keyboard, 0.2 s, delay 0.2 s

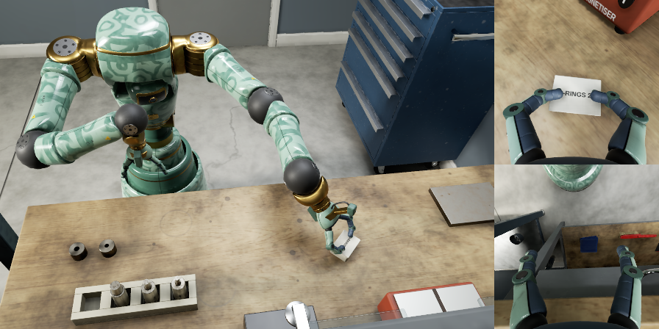R -218 715 604, 0 100 0, 99 0 15, 83, tips 0 -50 96, 0 49 97. L 227 662 389, 60 68 -43, -58 0 -82, 26, tips 0 19 84, 0 -18 85. Camera 1585, 3 74 67, 100 -4 0

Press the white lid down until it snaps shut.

L> r3 x1
